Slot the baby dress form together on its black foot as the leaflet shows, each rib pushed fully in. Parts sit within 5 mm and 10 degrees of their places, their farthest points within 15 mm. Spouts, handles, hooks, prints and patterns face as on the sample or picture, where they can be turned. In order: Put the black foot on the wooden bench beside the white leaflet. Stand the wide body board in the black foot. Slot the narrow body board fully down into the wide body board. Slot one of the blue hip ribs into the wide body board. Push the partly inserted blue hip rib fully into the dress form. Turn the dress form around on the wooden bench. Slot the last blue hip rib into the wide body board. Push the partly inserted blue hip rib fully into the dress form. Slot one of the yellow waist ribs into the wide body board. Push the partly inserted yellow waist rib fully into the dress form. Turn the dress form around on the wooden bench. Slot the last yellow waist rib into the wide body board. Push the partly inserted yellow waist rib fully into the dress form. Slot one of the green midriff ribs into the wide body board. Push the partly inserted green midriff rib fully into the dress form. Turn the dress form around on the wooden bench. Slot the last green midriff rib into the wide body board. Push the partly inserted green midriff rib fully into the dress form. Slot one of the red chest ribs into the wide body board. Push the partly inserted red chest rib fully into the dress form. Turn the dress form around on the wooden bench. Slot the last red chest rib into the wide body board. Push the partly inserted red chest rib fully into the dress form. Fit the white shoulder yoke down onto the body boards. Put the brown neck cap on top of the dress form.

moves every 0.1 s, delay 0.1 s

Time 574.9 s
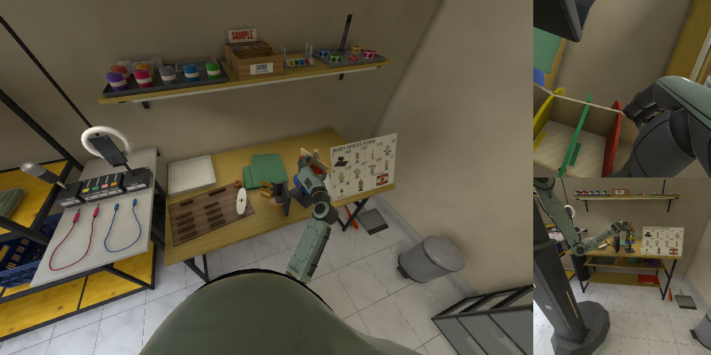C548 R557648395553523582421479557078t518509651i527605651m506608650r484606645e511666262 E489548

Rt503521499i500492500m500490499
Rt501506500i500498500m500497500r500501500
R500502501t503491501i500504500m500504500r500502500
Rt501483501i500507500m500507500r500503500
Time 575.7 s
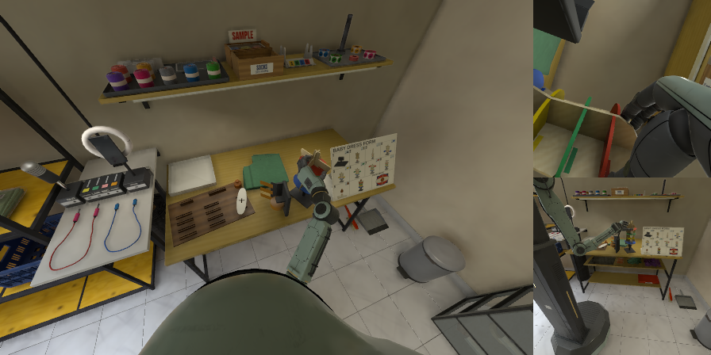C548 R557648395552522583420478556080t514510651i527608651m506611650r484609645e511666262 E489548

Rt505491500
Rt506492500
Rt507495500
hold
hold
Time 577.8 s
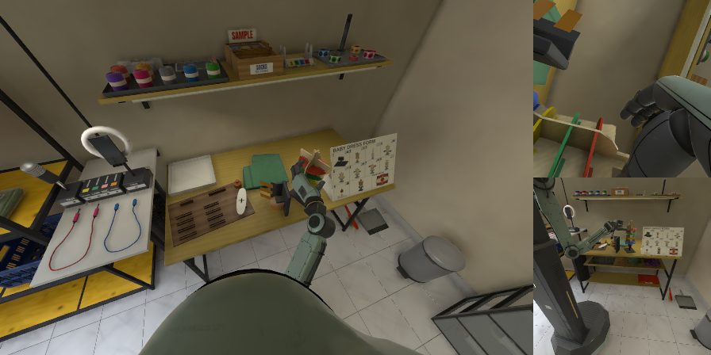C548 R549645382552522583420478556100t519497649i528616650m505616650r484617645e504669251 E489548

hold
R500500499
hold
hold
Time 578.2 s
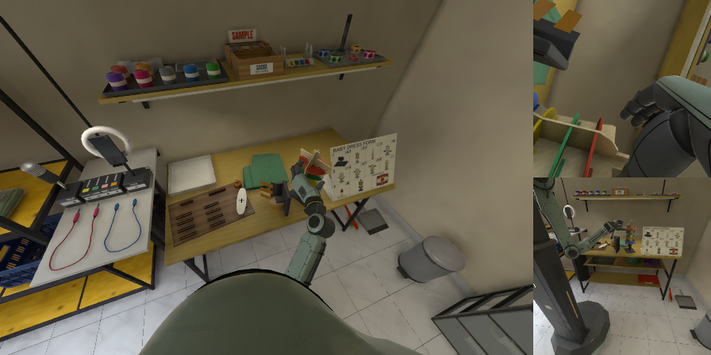C548 R549645381552522583420478556100t519497649i528616650m505616650r484617645e504669251 E489548

hold
Rt500499500i499501500m500499500
Rt501497500i498503500m500483497r500491500
Rt501494499i495506499m501453479r500460491
Rt501492499i494507499m502445457r501437464
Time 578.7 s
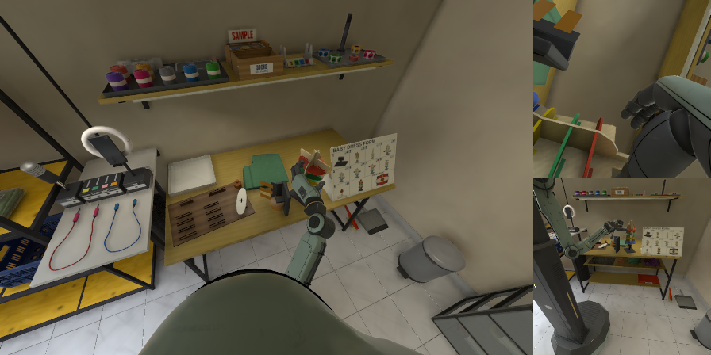C548 R549645381552522583420478556094t520494649i525620650m505595645r484602645e504669251 E489548

Ri494505498m503458446r502446442
Rt500496499r502473447
hold
Ri500504499m500499495
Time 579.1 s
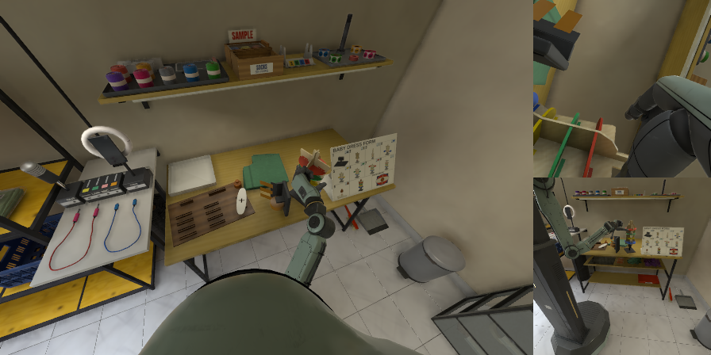C548 R549645381552522583420478556080t520487648i520620650m508553592r486548583e504669251 E489548

Rr500500496
hold
hold
hold
hold
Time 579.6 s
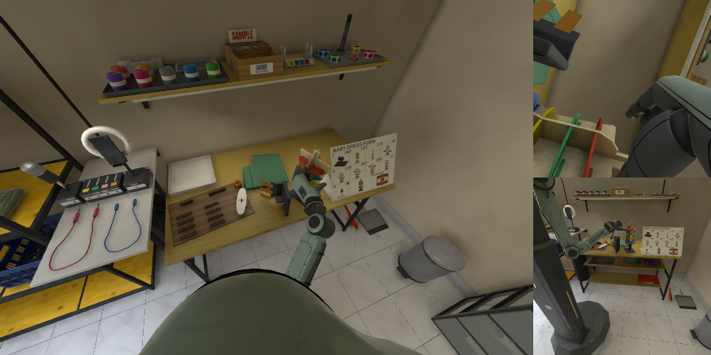C548 R549645381552522583420478556082t520487647i520624649m508553590r486548580e504669251 E489548

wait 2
R499500500499500501500t500503501i500499500
R495500499498501504500t500508501i500496501
R489501498498502509500t500511501i500493501
R483502497497503513500t500512500i500494500
R480502497495503516500t499511500i499494499
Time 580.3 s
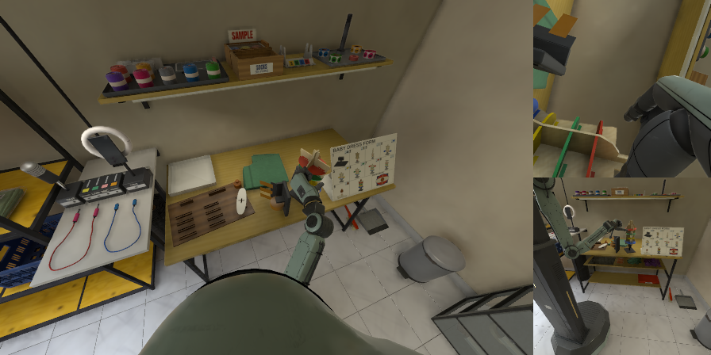C548 R545645381551529581424472558067t520497649i520614652m508553590r486548580e503669249 E489548

R478501497495504517500t499511500
R478502498495505518500t500506500i500499498
R478502498495504518500t500505500i500497499
R478502499495504518500t500504500i500493500
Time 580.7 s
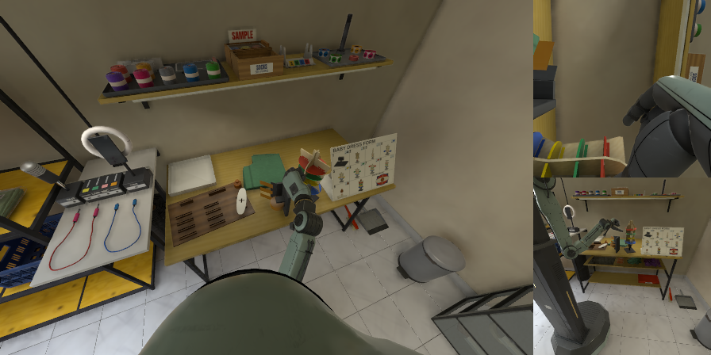C548 R536647380546548575437458566054t519508649i519609650m508553590r486548580e501669248 E489548

R477502500495505518500t500501500i500501500
R477502500495505518500t501509500i501493500m500500498r500500499
R477502500495506518500t501500500i500500499m500500499r501500500
R478503501494506518500t500501500i500498500m500499500
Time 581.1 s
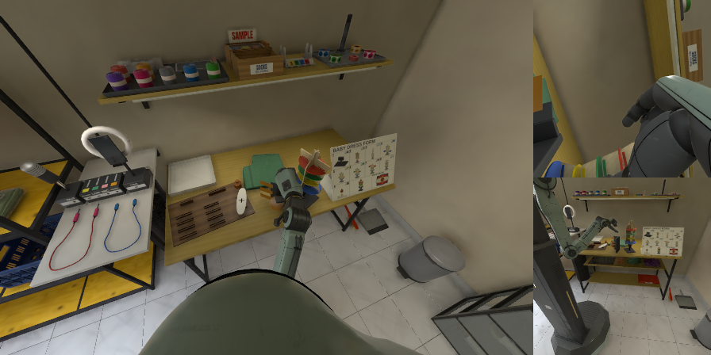C548 R526649379536565567455449573045t520513649i520603650m508553589r486548579e501669249 E489548

R478502502494506518500t500499500i499500500m500500501r500500501
R477502503494507517500t499499500i500497500
R477503503494507517500
R477503503494508517500
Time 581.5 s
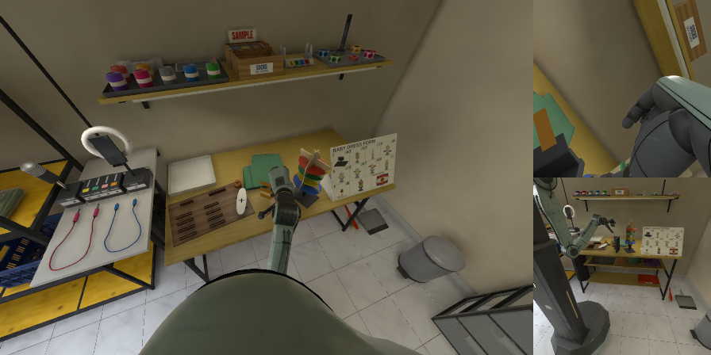C548 R515651379524578557477447582046t520512649i519602650m508553590r487548580e501669253 E489548

R476503503494508516500
R476503503494509516500
R476505504494509516500
R475505505494509515500
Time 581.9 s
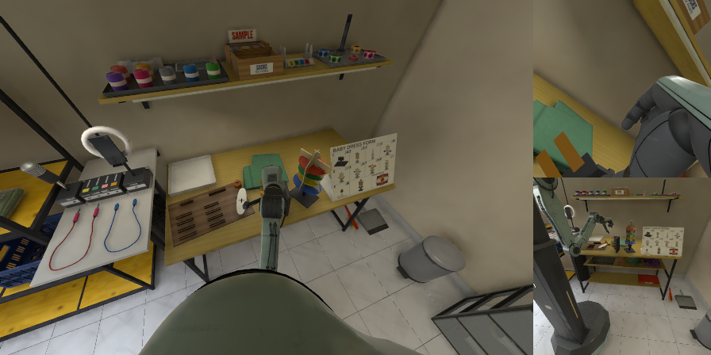C548 R504653380510587548501452588046t519512649i520601650m508553590r486548580e499668258 E489548

R475506505494510515500
R474507505494511515500
R474508505493512514500
R474509506493512513500
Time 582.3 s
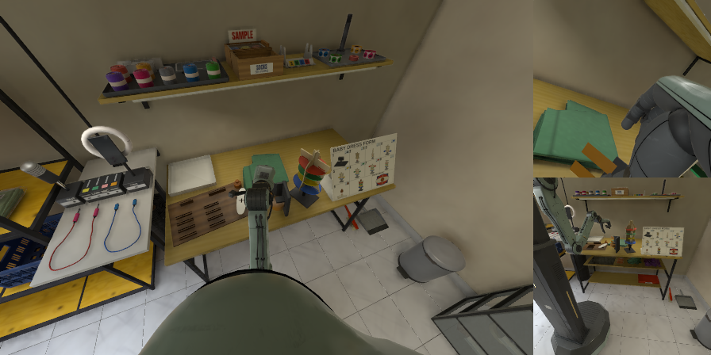C548 R492656382496592539525463590046t519512649i520601650m508553590r486548580e497667265 E489548

R473510506494513513500
R473511506494514512500
R474511505494514511500
R474512505495515510500
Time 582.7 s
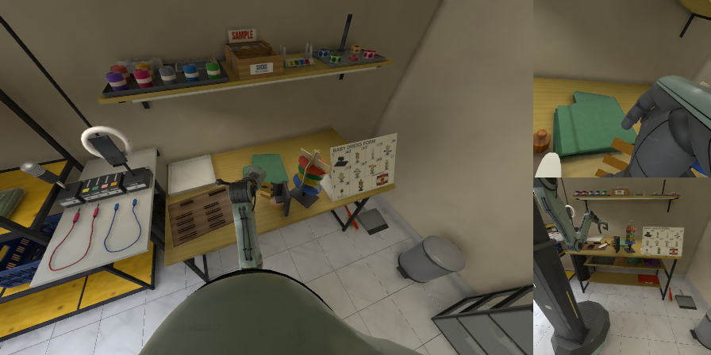C548 R480661384486594532549479585046t519512649i520601650m508553590r486548580e492665271 E489548

R476513506495516509500
R478514506495516509500
R481515506495516508500
R484517506495517506500
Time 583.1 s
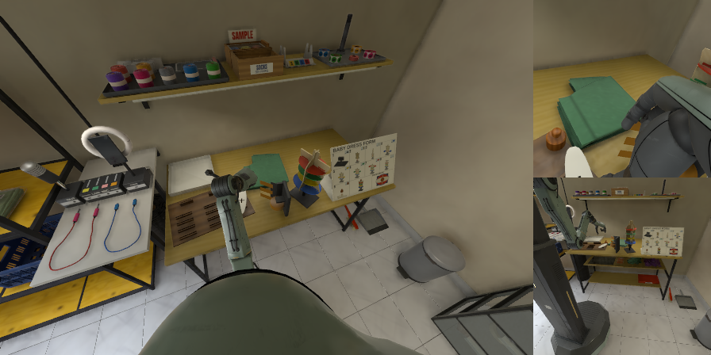C548 R470667387480594529570493571046t519512649i520601650m508553590r486548580e486662278 E489548

R488518506496518505500
R491518505496518504500
R493519505496518503500
R495520505497519502500
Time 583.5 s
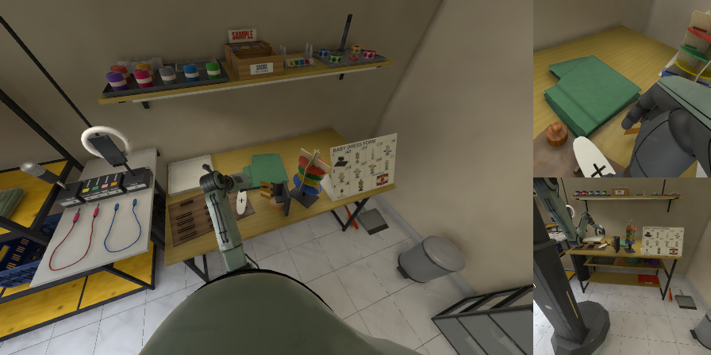C548 R465675389481594528587503549046t519512649i520601650m508553590r486548580e481659284 E489548

R496521504498519500500
R497522503498519499500
R498524502499518498500
R500525503499517497500
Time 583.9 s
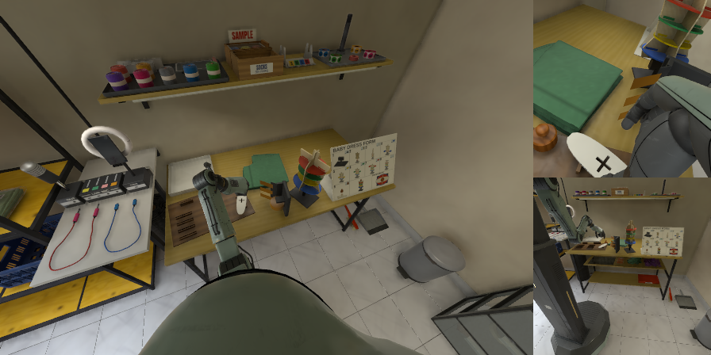C548 R463686391491595530598504518046t519512649i520601650m508553590r486548580e476655289 E489548

R505524503499514497500
R508520503500510498500
R506512501500505499500
hold
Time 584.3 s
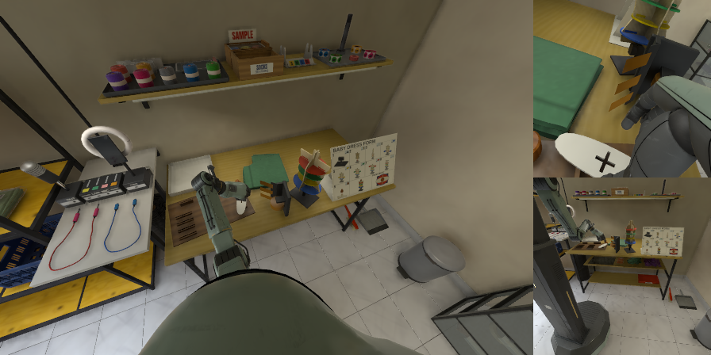C548 R466695392499595531600500503046t519512649i520601650m508553590r486548580e474652293 E489548

R500500500
R500500500
hold
hold
R501500500
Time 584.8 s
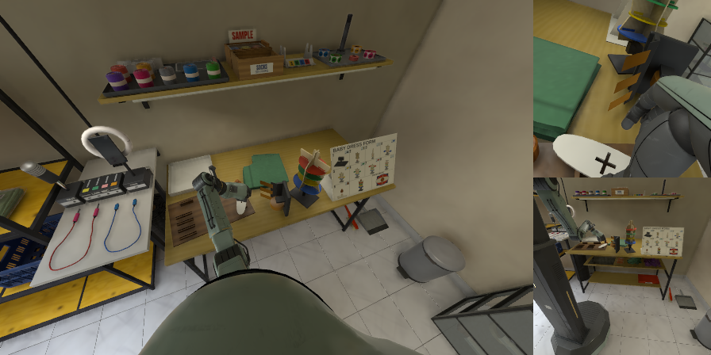C548 R466695392499595530600500503046t519512649i520601650m508553590r486548580e474652293 E489548

hold
hold
hold
R500510501
R499519502
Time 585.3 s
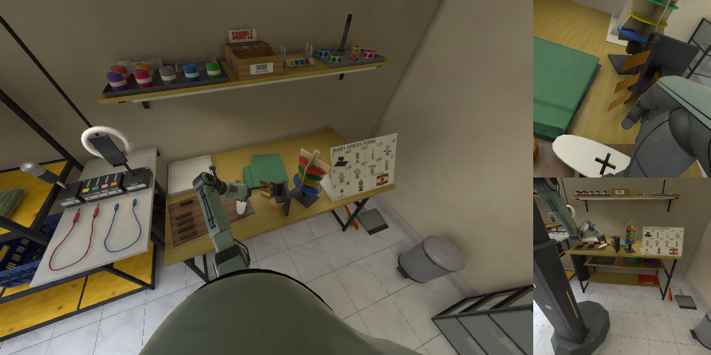C548 R466695392499595531600500503046t519512649i520601650m508553590r486548580e474652293 E489548

R499523503
R499523503
R500520503500500501500
R500515502
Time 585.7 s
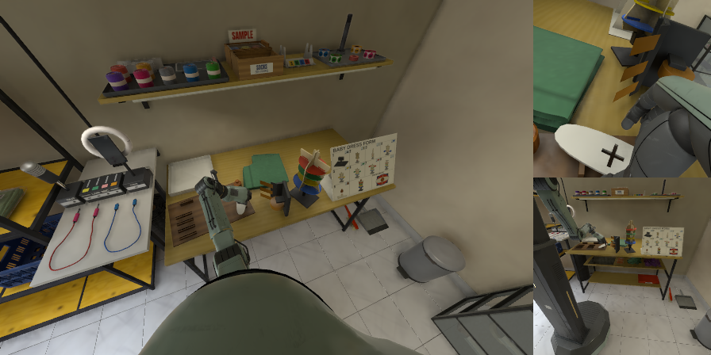C548 R466705393499595530600500503046t519512649i520601650m508553590r486548580e474651294 E489548

R500508501
R500503500
hold
Rt500501500i500498500
Rt500505500i500495500
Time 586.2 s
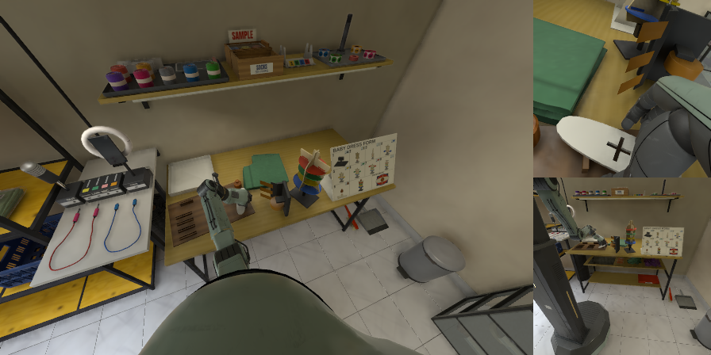C548 R466708394498595530600501503045t519512649i520600650m508553590r486548580e474651294 E489548

Ri500495500
Rt500505500i500495500
Rt500504500i500495500
Rt500504500i500495500
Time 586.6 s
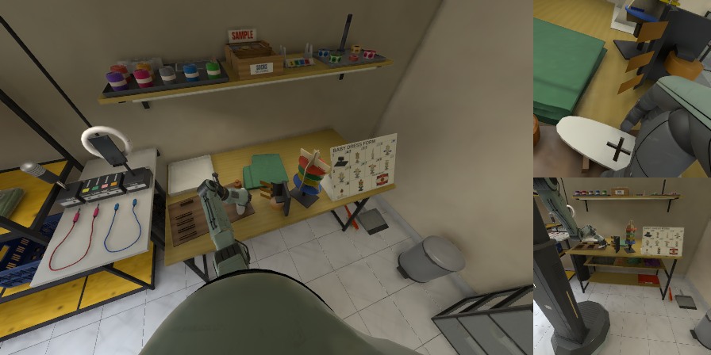C548 R466708394498595530600501503037t519517649i520594650m508553590r486548580e474651294 E489548

Rt500504500i500495500
Rt500504500i500495500
Rt500504500i500499500
Rt501511498i501489498m500500498r500500498
Rt502524495i503476495m500500496r500500496
Rt503533491i505466490
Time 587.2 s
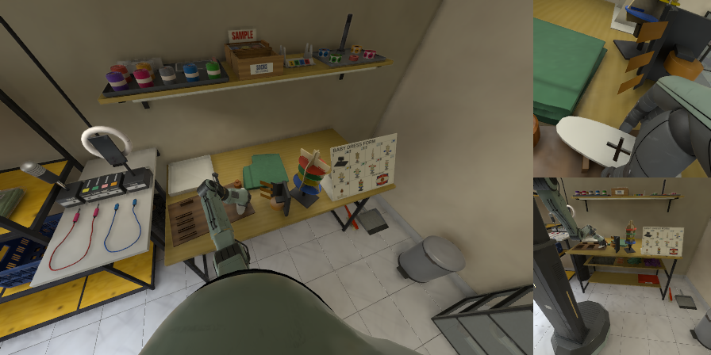C548 R466708394498595530600501503030t519522649i520590650m508553588r487548579e474651294 E489548

R500499500m500500496r500500496
R500494500t503534491i505465490m500500496r500500497
R500488500r500500497
R500482500m500500496r500501497
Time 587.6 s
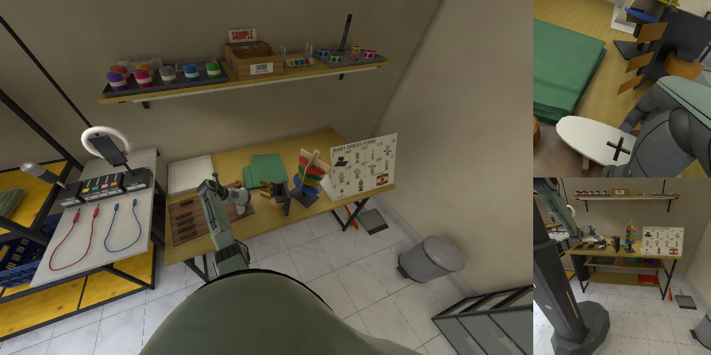C548 R466706394498595530600501503029t519523649i520589650m508553583r487548574e474651294 E489548

R500478500
R500478500m500500496r500501497
R500481500
R500489500m500500497r500501497
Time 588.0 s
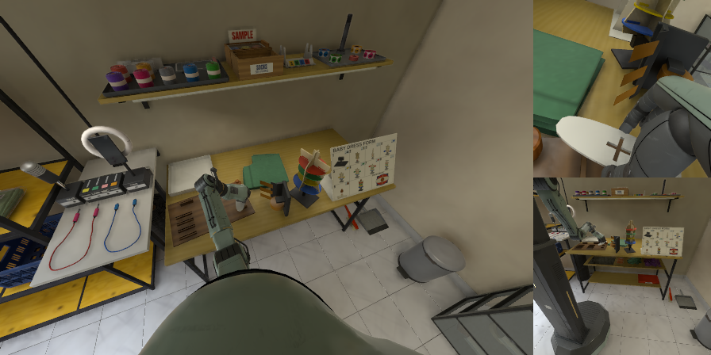C548 R466698394498595530600501503029t519523649i520589650m508553579r486549571e473651294 E489548

hold
Rm500501498r500501498
hold
R500497500
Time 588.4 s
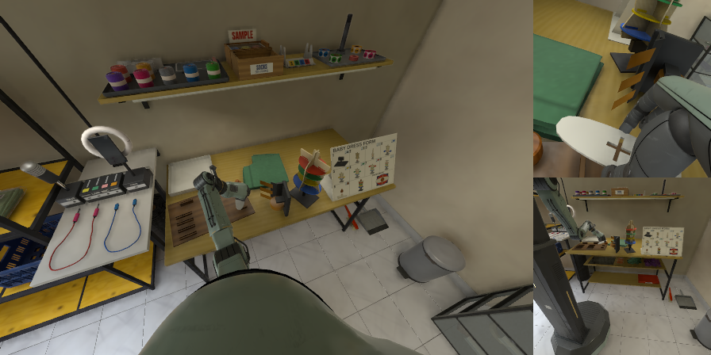C548 R466696394498595530600501503029t519523649i520589650m508554576r486551568e473651294 E489548

R501486501500499500500
R502472502500497500500
R504459503500496500500
R507451504500494501500
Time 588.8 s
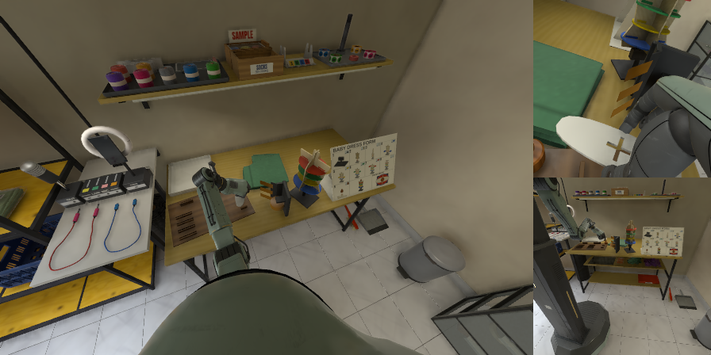C548 R467685395497595530600501507029t519523649i520589650m508554576r486551568e474651295 E489548

R514448505499493501500
R521449506499492501500
R529452507500492500500
R534456508500492500500
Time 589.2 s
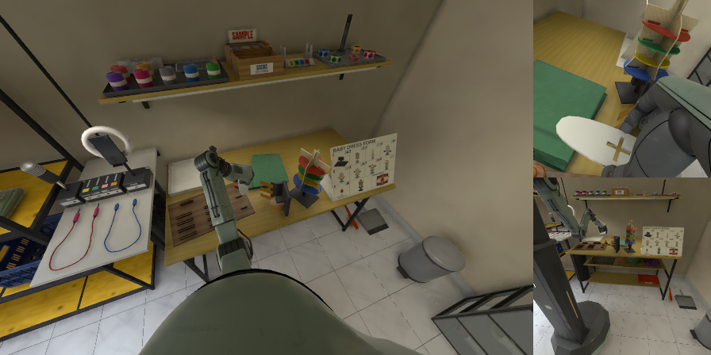C548 R475662397492595529598503518029t519523649i520589650m508554576r486551568e477649300 E489548

R538459508500492500500
R541462508501492500500
R544465508501492500500
R545466508500492500500
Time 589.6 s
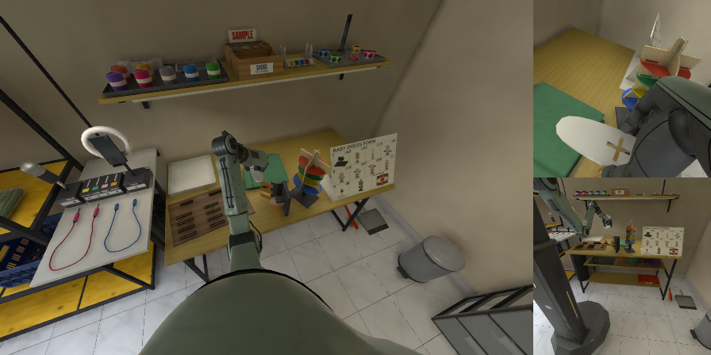C548 R493645401488595528595503531029t519523649i520589650m508554576r486551568e485646306 E489548

R547468507500492500500
R547469507501492499500
R548471506501491499500
R549472505501491500500
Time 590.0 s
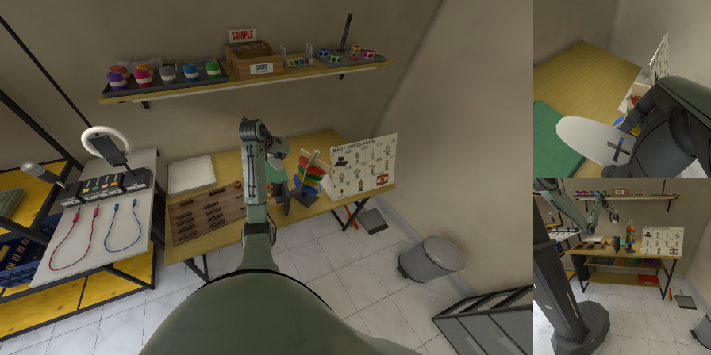C548 R513632404485595527590502543029t519523649i520589650m508554576r486551568e498641313 E489548

R550474505501492500500
R552476505501492499500
R553480504501491499500
R554485503501491499500
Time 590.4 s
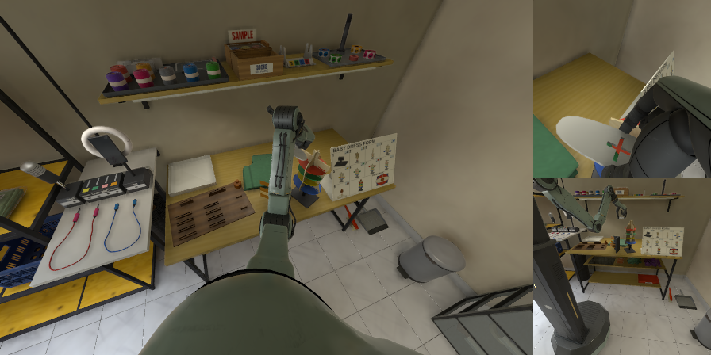C548 R536621406482595525584501555029t519523649i520589650m508554576r486551568e513634318 E489548

R553496503501491500500
R550507502501492500500
R537516500501495500500
R521520500501497501500
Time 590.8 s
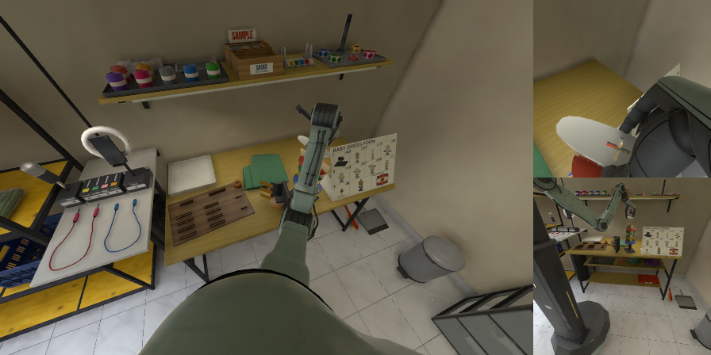C548 R556623407479595523576501564029t519523649i520589650m508554576r486551568e527632315 E489548

R508515500
hold
hold
hold
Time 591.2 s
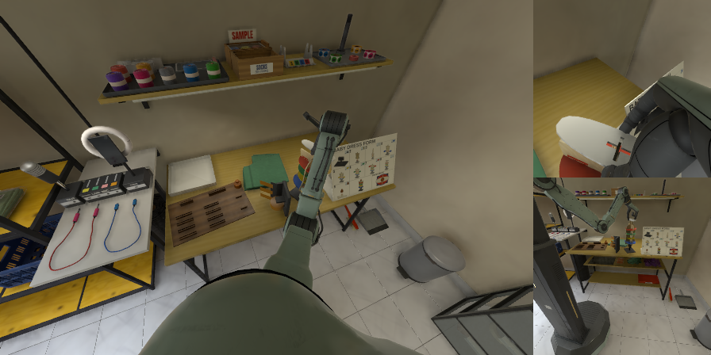C548 R559627407478595524576501565029t519523649i520589650m508554576r486551568e528634313 E489548

R501500500499500501500
R501499500497499503500
R501499501496499504500
R501500501496500505500
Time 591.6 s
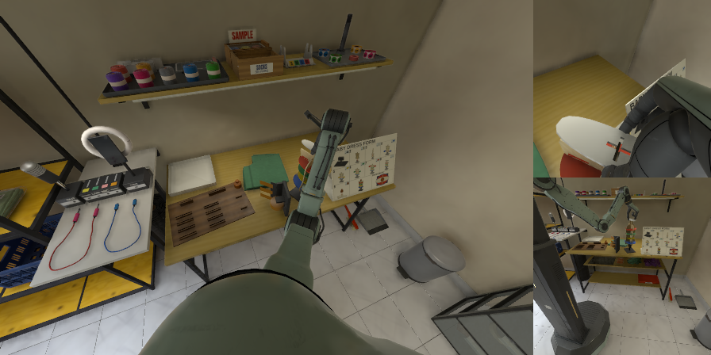C548 R559627407474595520575507566029t519523649i520589650m508554576r486551568e530632315 E489548

R500500500497500505500
R500499500497500504500
R501499501496500504500
R501500501496500504500
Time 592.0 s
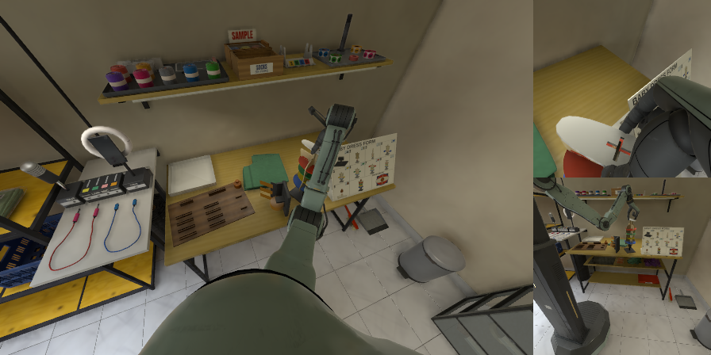C548 R559627407468593515574515565029t519523649i520589650m508554576r486551568e532628317 E489548

hold
R500500500500500501500
hold
hold
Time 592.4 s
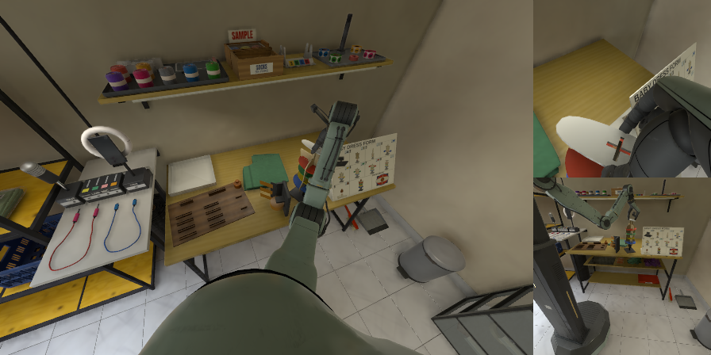C548 R559627407465593513574518565029t519523649i520589650m508554576r486551568e533627318 E489548

R500501499
R500503499
R500504500
R500503500
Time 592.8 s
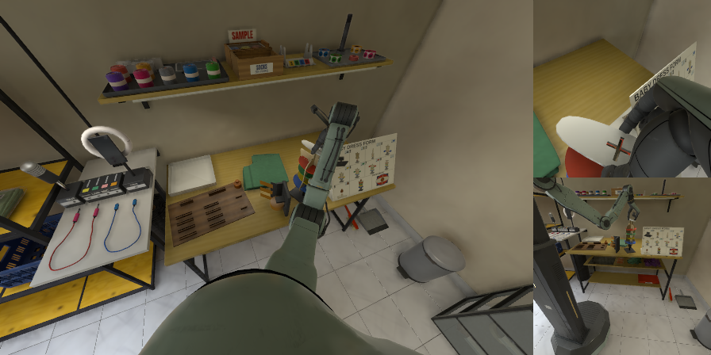C548 R559628407465593513574518565029t519523649i520589650m508554576r486551568e533627317 E489548

R500502500
R500502499
hold
R500501500501500498500
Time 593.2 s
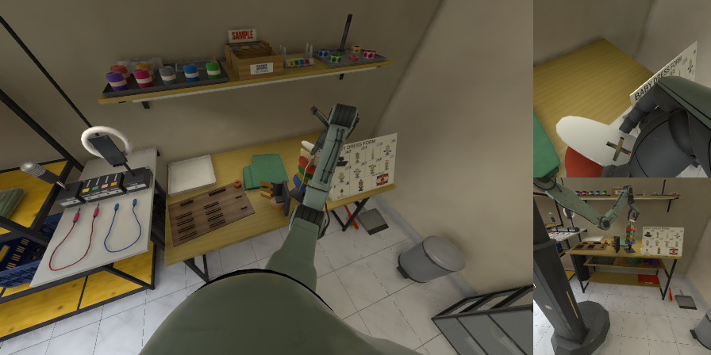C548 R559628406465593513574518565029t519523649i520589650m508554576r486551568e533628317 E489548

R499501500504500496500
R498502499506500494500
R497502498506500493500
R498502499505500493500
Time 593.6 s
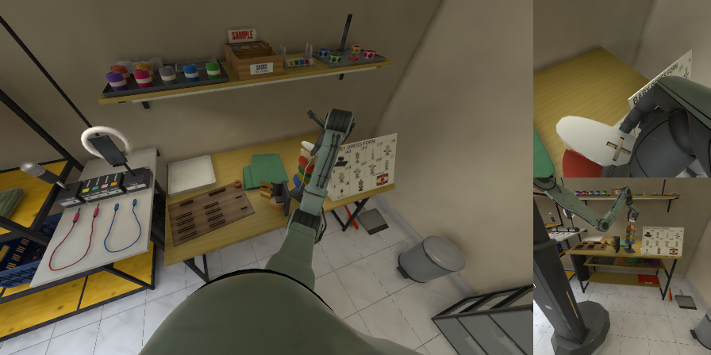C548 R559629406473594520575507566029t519523649i520589650m508554576r486551568e530633314 E489548

R499503500503500496500
R500503500
hold
R500501500
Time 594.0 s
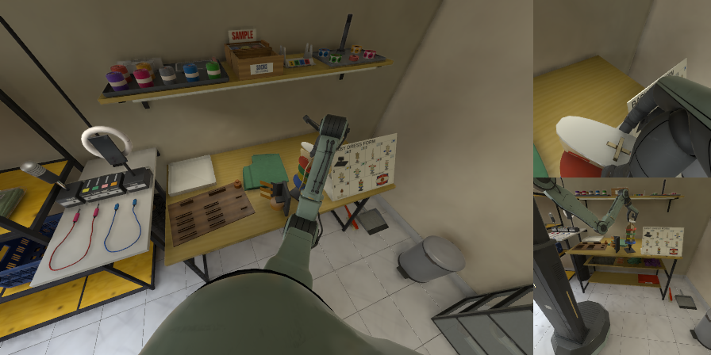C548 R559630406476594523575503566029t519523649i520589650m508554576r486551568e528635312 E489548

hold
hold
Rt502526494i503474494r500501500
Rt501509499i501491499
Rt500499500i501500500r500499500
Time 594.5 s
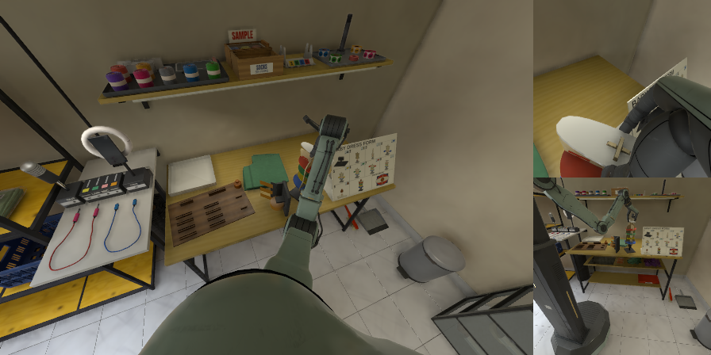C548 R559630407476594523575503566030t519522649i519589650m508554576r486551568e528635312 E489548

Ri501500500r500499500
Ri500501500
Rt500500499
Rt500498500i500502500
Rt500493500i500507500m500499504r500499503
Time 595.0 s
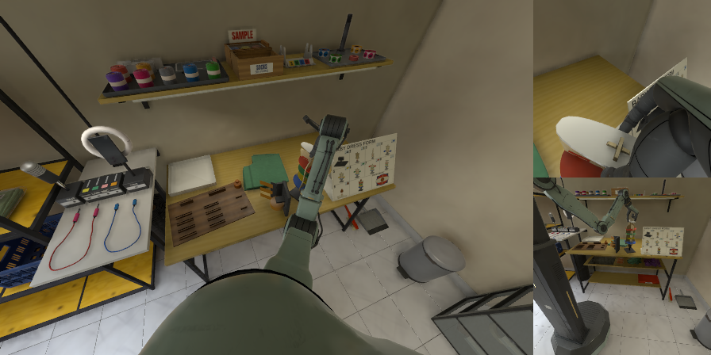C548 R559630406476594523575503566034t519520648i520592650m508554576r486550568e528635312 E489548

Rt500491500i500510500m500500507r500499506
Rt500494500i499506500m500500507r500500508
Rt500498500m500500507r500499507
Ri500499500m500499506r500499506
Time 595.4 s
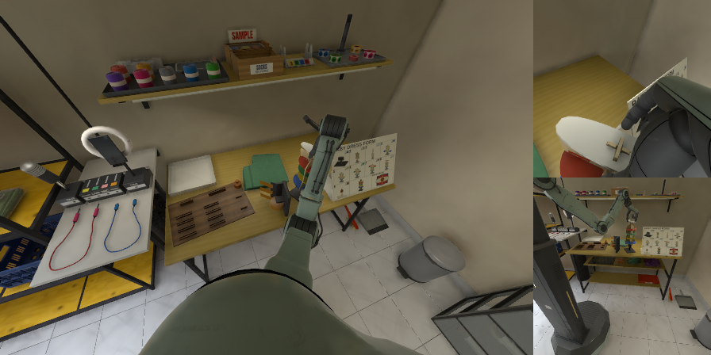C548 R559630406476594523575503566045t519512649i519600650m508553584r487549576e528635312 E489548

R500498500t500504500i500499500m500499506r500499504
R500489500t500507500i500495500
R500481500500498499500t500510500i500492500
R500485500499493497500t500511500i500490500
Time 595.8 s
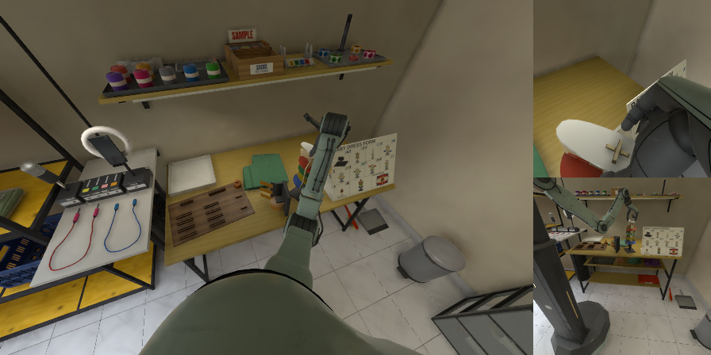C548 R559625407477595522573502568033t519520649i519594650m508552590r487548579e529633314 E489548

R499493501498488495500t500510500i500489500
R499499501497485494500t501500500i500497500
R499500501497484493500t501506499i501491499m500500499r500500499
R499499501497484493500t500499500i500498500m500501500r500500501
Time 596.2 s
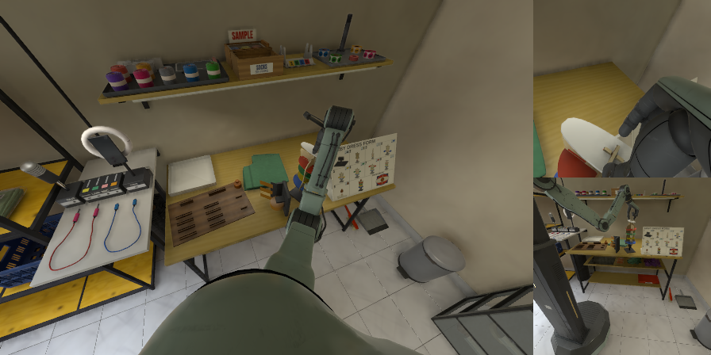C548 R559625406482597514559499581025t520525648i520587650m508552589r487549579e531631315 E489548

R499499501498484494500t499503500i500495500
R499499501498484494500t500502500m500500501r500500501
R499500501497485494500t500510499i501489498m500500499r500500498
R499499501497485494500t500500501i500499500m500500501r500500499
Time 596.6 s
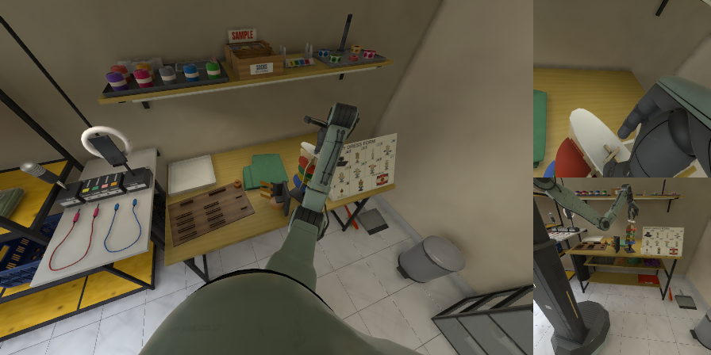C548 R559624407489599507537498593017t520530648i520581650m508552589r487549580e533628317 E489548

R499500501498485494500t500499500i500499500m500500501
R499502501498488494500t500497501i499505501m500500501r500500501
R499506500498491496500
R499510500499495498500
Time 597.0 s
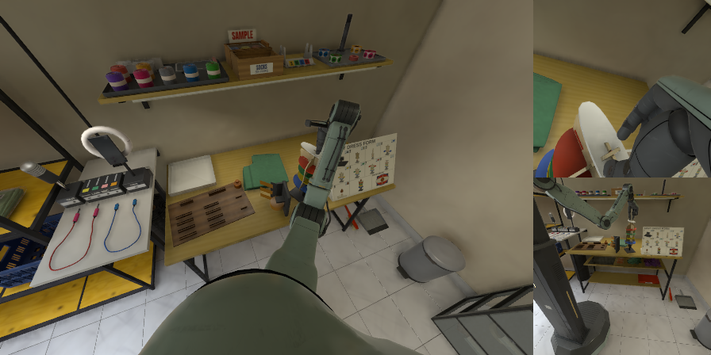C548 R559625407496600502519499598018t519530649i520582650m508552590r487548580e533626318 E489548

R500514500
R500516500
R500516500
R500516500
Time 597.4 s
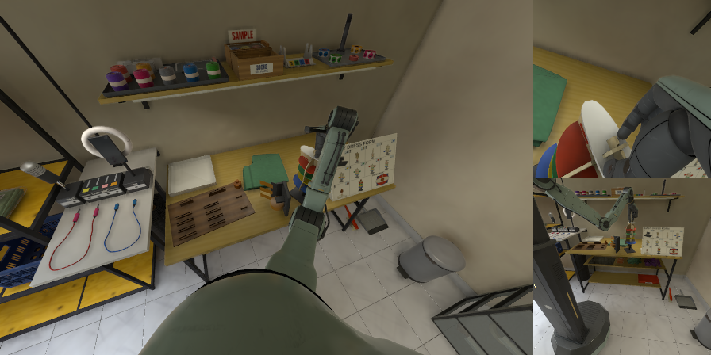C548 R559632407497600502518499598018t520530649i520582650m508552590r487548580e533630315 E489548

R499517500
R499516500t500500499
R500519500
R501520501t499500500
